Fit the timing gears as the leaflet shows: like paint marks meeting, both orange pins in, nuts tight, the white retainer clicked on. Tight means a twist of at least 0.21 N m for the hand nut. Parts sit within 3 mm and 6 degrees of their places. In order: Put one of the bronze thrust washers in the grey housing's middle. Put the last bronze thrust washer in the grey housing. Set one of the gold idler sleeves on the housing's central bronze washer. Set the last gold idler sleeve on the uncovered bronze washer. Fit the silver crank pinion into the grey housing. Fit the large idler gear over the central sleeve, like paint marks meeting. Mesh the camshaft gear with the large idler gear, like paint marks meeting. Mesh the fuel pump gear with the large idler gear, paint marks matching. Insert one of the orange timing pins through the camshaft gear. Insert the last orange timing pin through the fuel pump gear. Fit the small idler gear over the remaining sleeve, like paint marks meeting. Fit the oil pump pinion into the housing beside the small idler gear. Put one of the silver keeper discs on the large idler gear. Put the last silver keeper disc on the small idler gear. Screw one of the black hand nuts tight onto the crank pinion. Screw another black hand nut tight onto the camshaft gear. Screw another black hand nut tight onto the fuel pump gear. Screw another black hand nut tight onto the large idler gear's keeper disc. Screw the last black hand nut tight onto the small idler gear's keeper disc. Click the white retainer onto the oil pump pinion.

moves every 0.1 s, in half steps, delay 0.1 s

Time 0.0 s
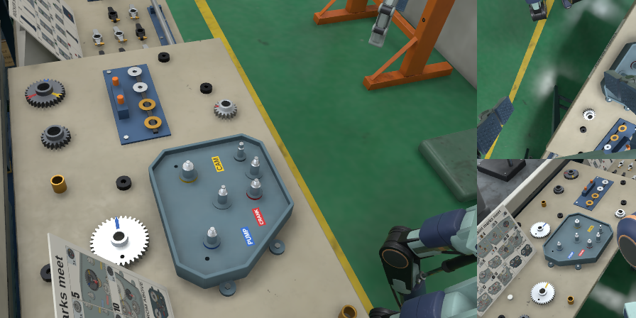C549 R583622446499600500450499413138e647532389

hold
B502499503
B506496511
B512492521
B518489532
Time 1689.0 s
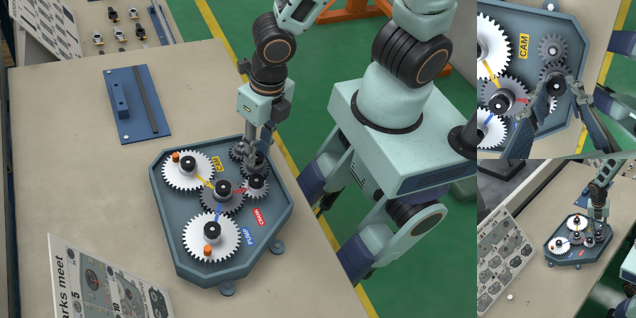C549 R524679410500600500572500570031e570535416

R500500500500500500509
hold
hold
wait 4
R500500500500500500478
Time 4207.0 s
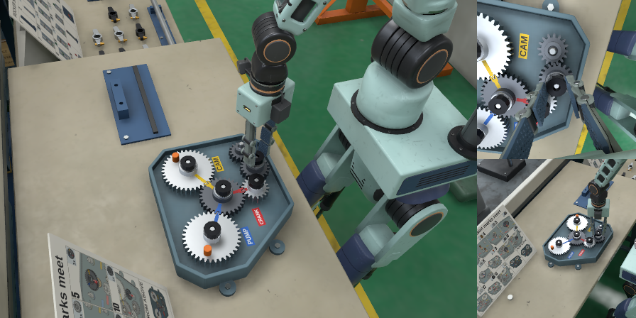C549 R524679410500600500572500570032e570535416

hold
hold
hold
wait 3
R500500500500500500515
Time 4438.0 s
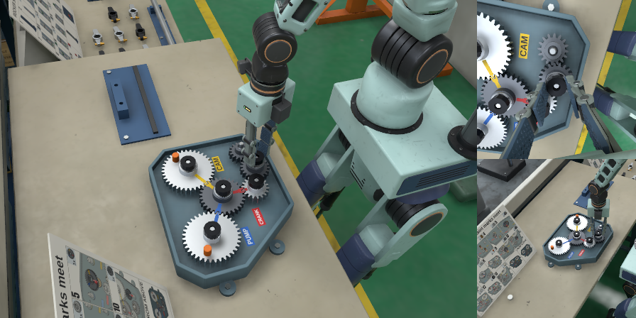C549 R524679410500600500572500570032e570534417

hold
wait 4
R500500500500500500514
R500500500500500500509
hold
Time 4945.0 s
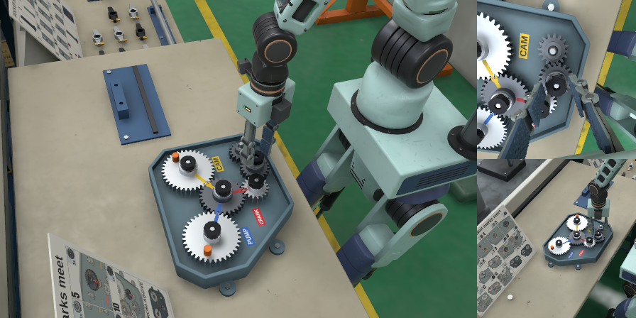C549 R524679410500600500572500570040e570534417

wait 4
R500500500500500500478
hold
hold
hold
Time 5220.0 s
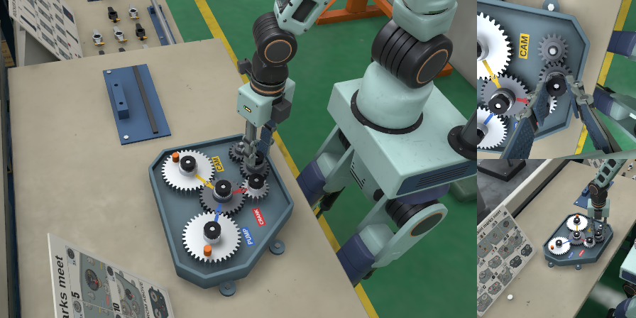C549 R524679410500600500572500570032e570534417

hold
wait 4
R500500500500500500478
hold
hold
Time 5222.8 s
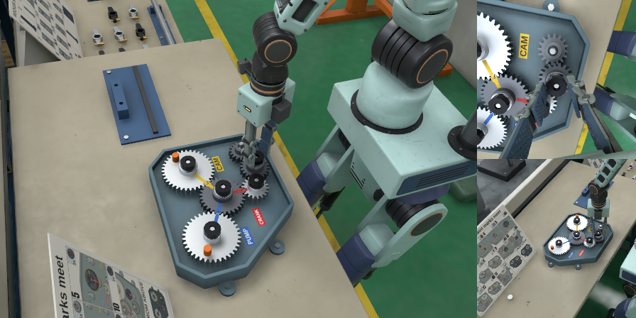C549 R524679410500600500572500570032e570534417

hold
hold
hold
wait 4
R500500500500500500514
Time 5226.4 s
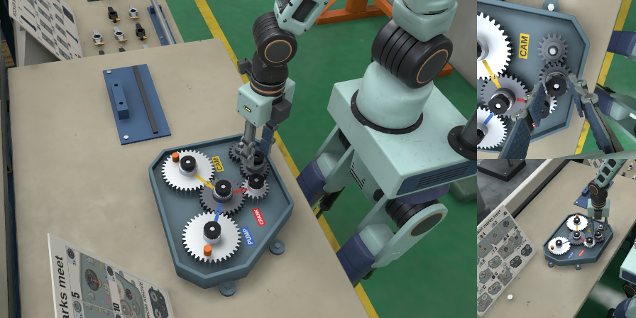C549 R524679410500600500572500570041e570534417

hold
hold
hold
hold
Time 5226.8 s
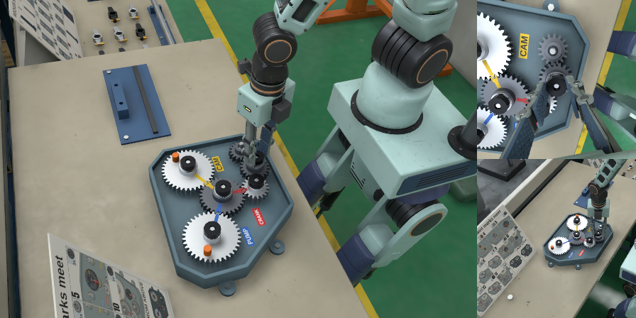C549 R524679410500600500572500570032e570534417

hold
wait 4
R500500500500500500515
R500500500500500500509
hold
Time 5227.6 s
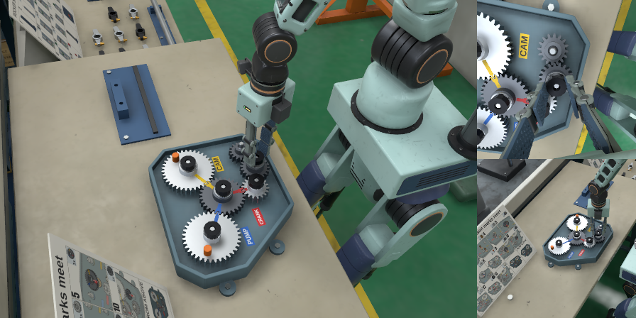C549 R524679410500600500572500570034e570534417

hold
hold
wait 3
R500500500500500500478
hold
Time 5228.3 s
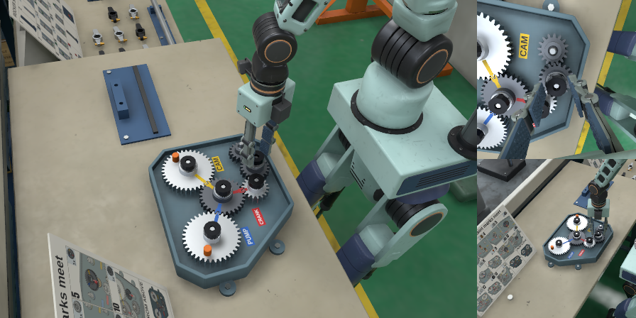C549 R524679410500600500572500570040e570534417

hold
hold
hold
hold
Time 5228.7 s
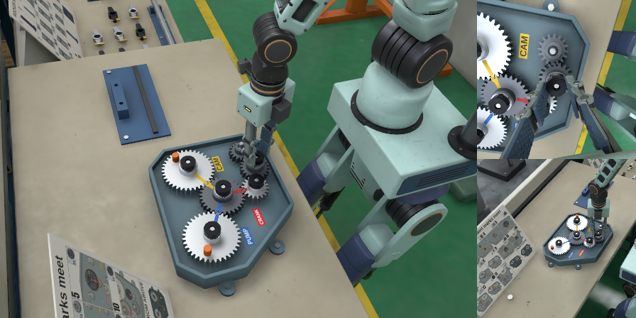C549 R524679410500600500572500570032e570534417

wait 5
R500500500500500500514
R500500500500500500509
hold
hold
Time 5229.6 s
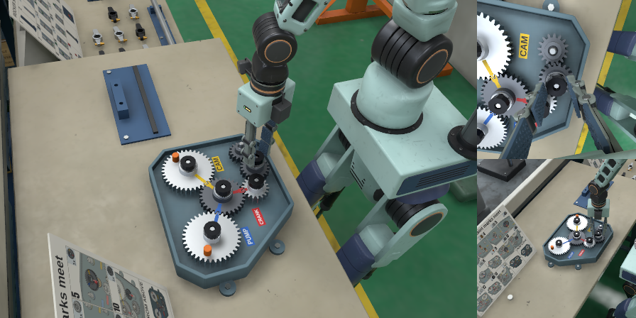C549 R524679410500600500572500570040e570534417

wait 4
R500500500500500500478
hold
hold
hold
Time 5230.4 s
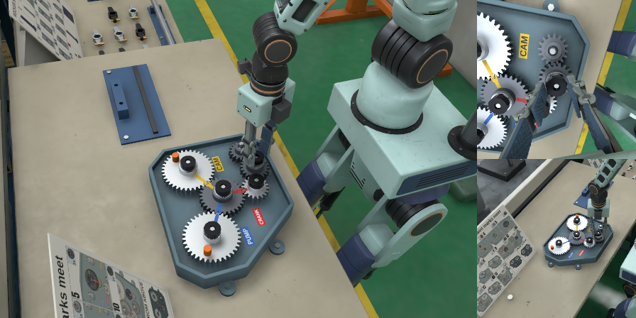C549 R524679410500600500572500570033e570534417

hold
hold
hold
hold
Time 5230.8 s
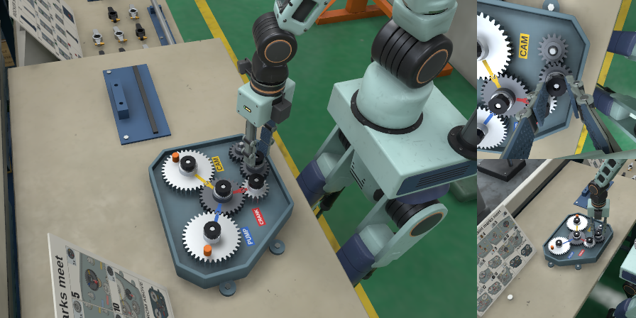C549 R524679410500600500572500570031e570534417

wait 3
R500500500500500500515
R500500500500500500509
hold
hold
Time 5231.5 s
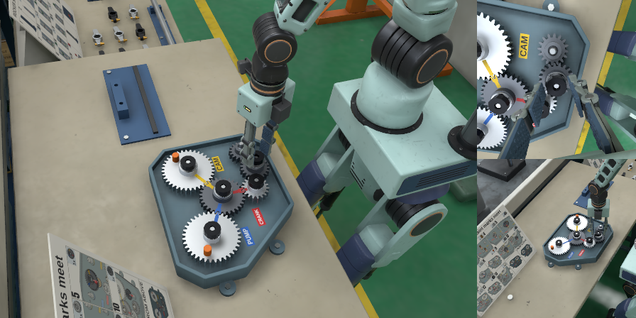C549 R524679410500600500572500570040e570534417

hold
hold
hold
hold
R500500500500500500478
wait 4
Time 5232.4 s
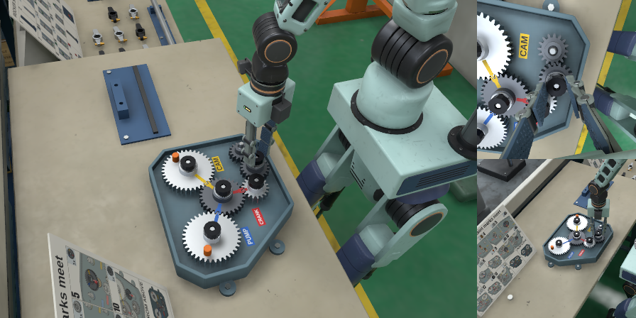C549 R524679410500600500572500570032e570534417

hold
hold
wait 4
R500500500500500500514
R500500500500500500509
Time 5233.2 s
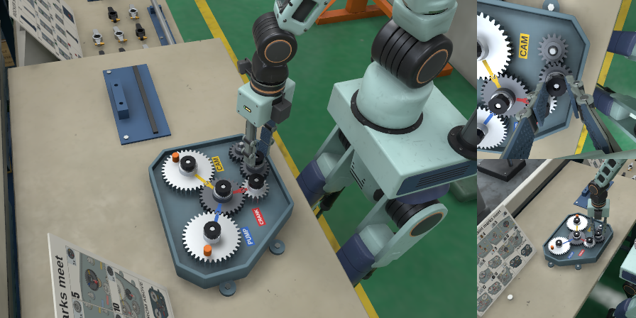C549 R524679410500600500572500570031e570534417

hold
hold
hold
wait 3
R500500500500500500478
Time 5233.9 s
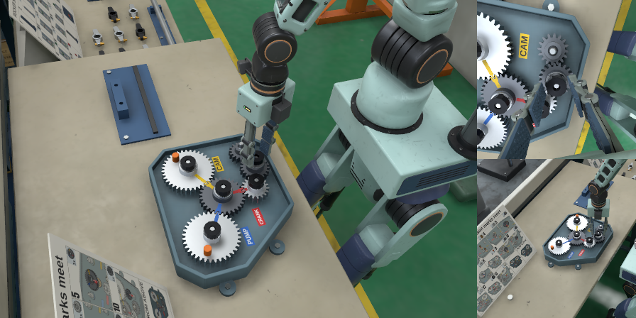C549 R524679410500600500572500570041e570534417

hold
hold
hold
hold
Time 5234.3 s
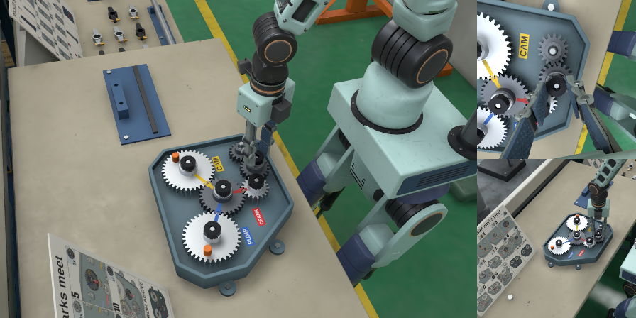C549 R524679410500600500572500570032e570534417

hold
hold
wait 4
R500500500500500500514
R500500500500500500509
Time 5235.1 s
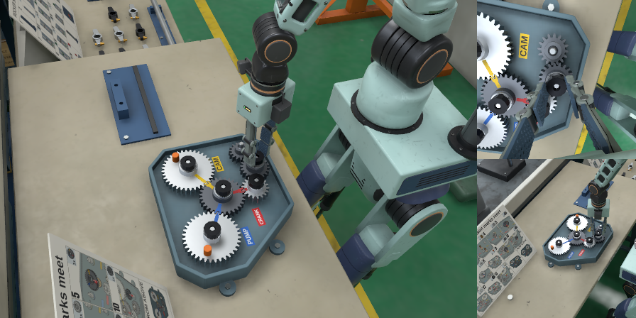C549 R524679410500600500572500570031e570534417

hold
hold
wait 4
R500500500500500500478
hold
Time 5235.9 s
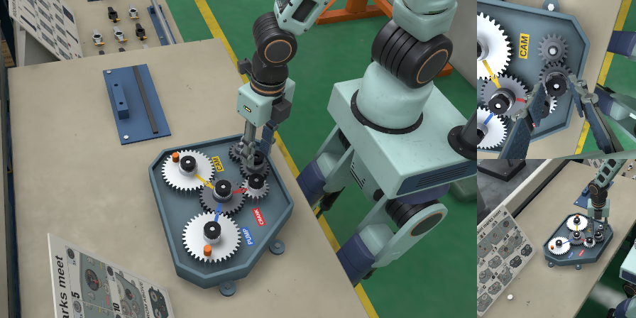C549 R524679410500600500572500570040e570534417

hold
hold
hold
hold
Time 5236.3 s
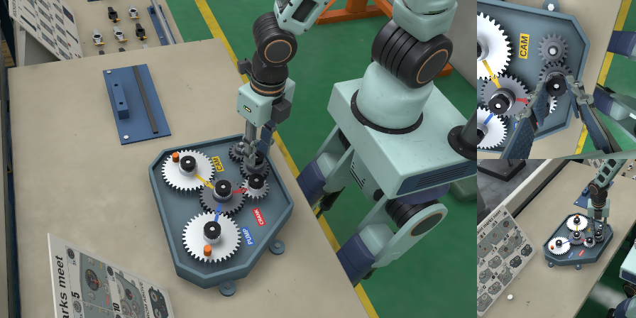C549 R524679410500600500572500570032e570534417

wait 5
R500500500500500500515
R500500500500500500509
hold
hold
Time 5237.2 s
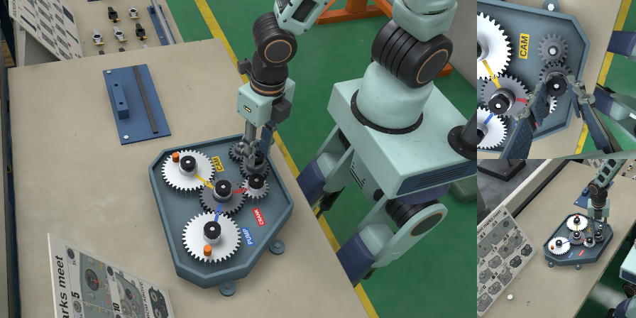C549 R524679410500600500572500570039e570534417

hold
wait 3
R500500500500500500478
hold
hold
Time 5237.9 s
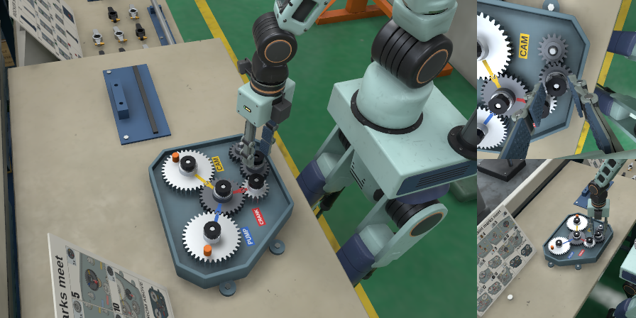C549 R524679410500600500572500570037e570534417

hold
hold
hold
hold
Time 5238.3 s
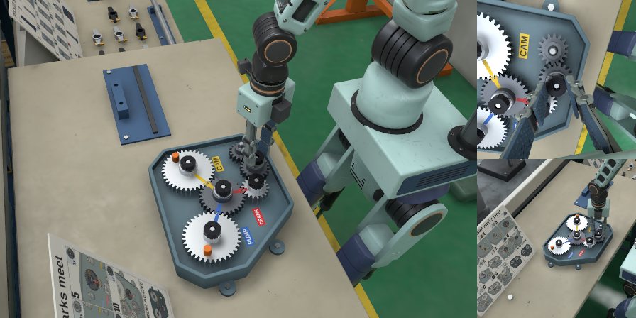C549 R524679410500600500572500570031e570534417

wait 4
R500500500500500500514
R500500500500500500509
hold
hold
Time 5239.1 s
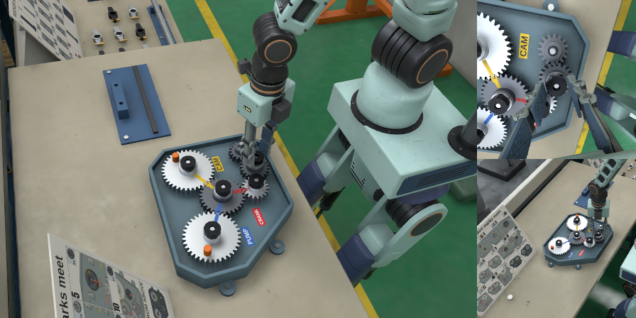C549 R524679410500600500572500570041e570534417

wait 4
R500500500500500500478
hold
hold
hold
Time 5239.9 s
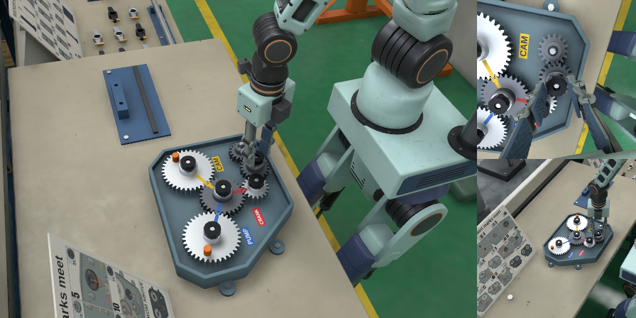C549 R524679410500600500572500570033e570534417

hold
hold
hold
hold
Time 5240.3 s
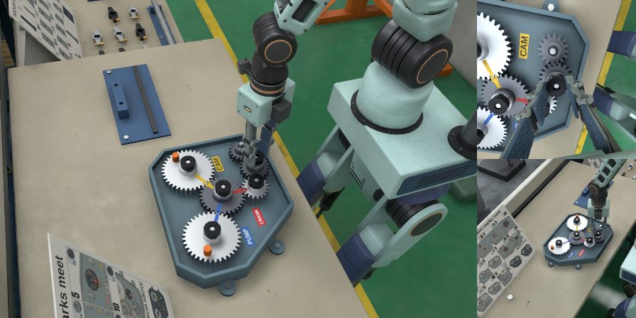C549 R524679410500600500572500570031e570534417

hold
hold
hold
R500500500500500500515
R500500500500500500509
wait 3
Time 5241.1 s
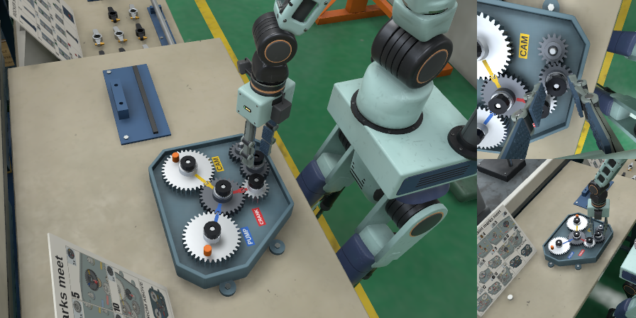C549 R524679410500600500572500570041e570534417

hold
hold
hold
R500500500500500500478
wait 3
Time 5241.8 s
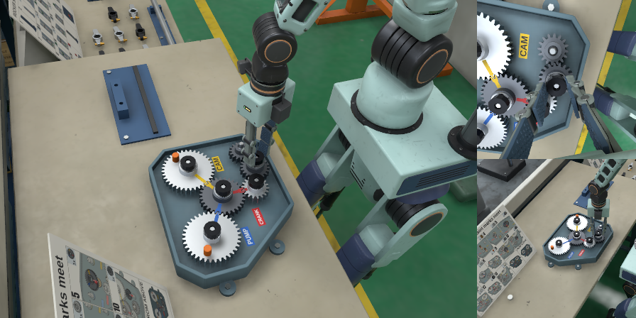C549 R524679410500600500572500570032e570534417

hold
hold
hold
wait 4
R500500500500500500514
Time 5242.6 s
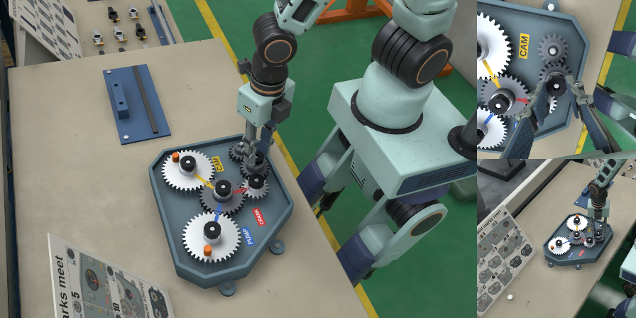C549 R524679410500600500572500570031e570534417

R500500500500500500509
hold
hold
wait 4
R500500500500500500478
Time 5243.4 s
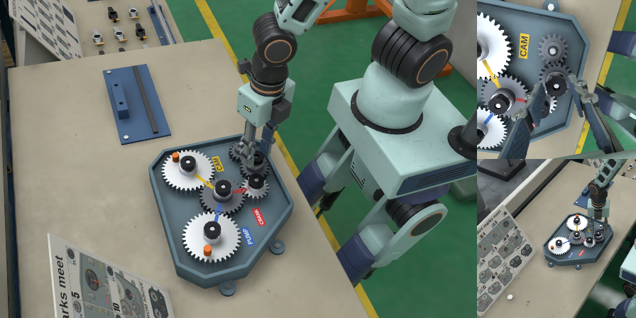C549 R524679410500600500572500570041e570534417

hold
hold
hold
hold
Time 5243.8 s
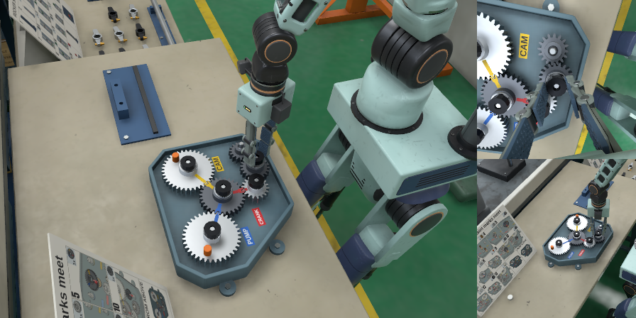C549 R524679410500600500572500570032e570534417

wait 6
R500500500500500500515
R500500500500500500509
hold
hold
hold
hold
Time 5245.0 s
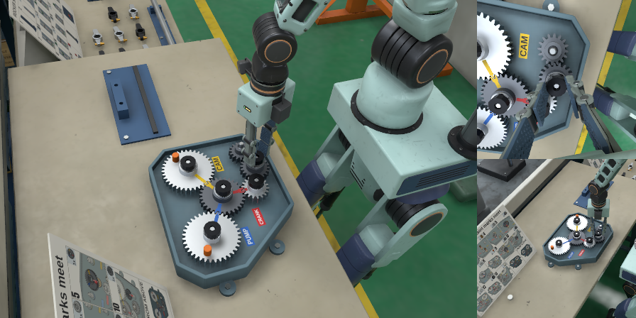C549 R524679410500600500572500570032e570534417

hold
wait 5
R500500500500500500478
hold
hold
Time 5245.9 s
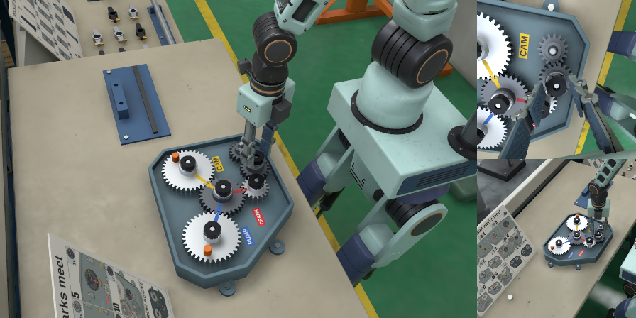C549 R524679410500600500572500570040e570534417

hold
hold
hold
hold
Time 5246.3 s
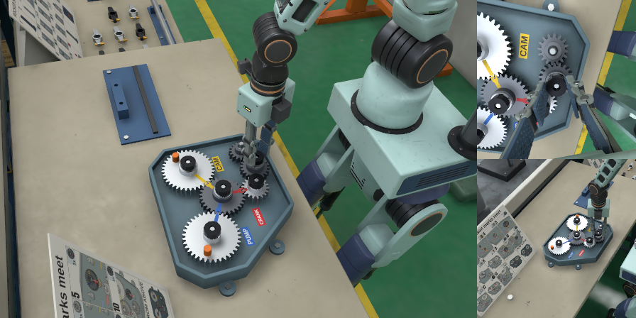C549 R524679410500600500572500570032e570534417

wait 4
R500500500500500500514
R500500500500500500509
hold
hold
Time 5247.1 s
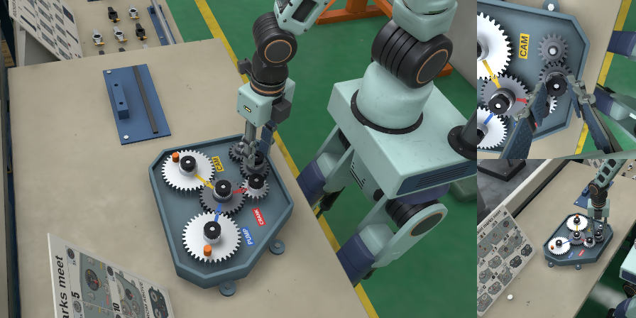C549 R524679410500600500572500570040e570534417

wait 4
R500500500500500500478
hold
hold
hold
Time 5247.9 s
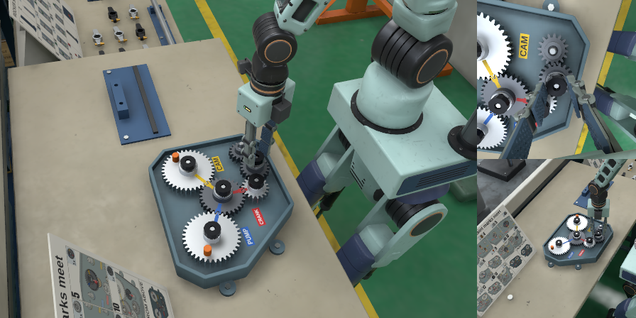C549 R524679410500600500572500570032e570534417

hold
hold
hold
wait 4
R500500500500500500515
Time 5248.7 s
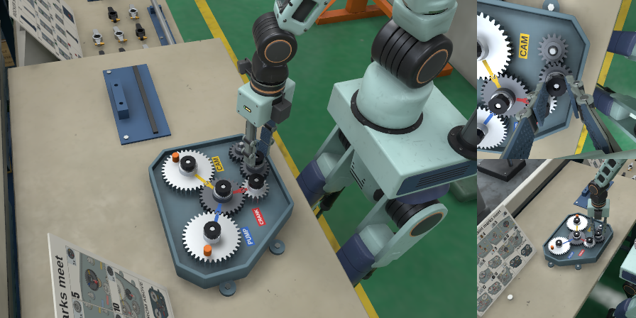C549 R524679410500600500572500570031e570534417

R500500500500500500509
hold
hold
hold
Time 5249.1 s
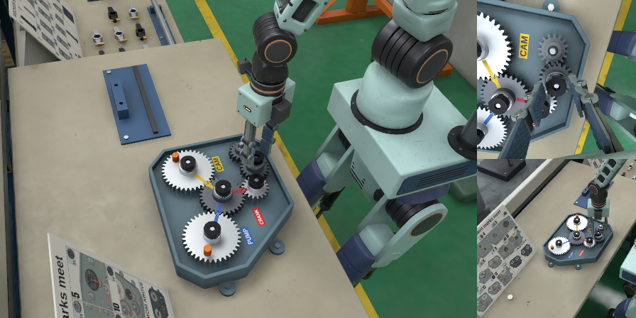C549 R524679410500600500572500570041e570534417

hold
hold
hold
R500500500500500500478
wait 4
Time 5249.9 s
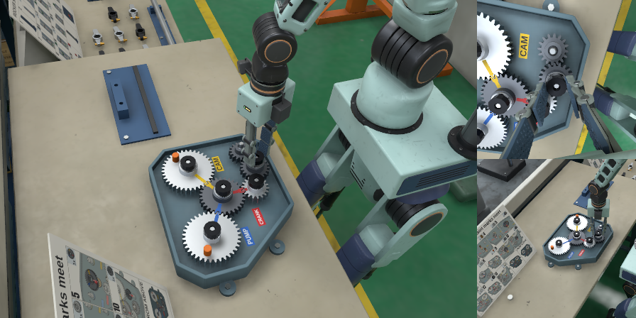C549 R524679410500600500572500570032e570534417

hold
hold
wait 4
R500500500500500500515
R500500500500500500509
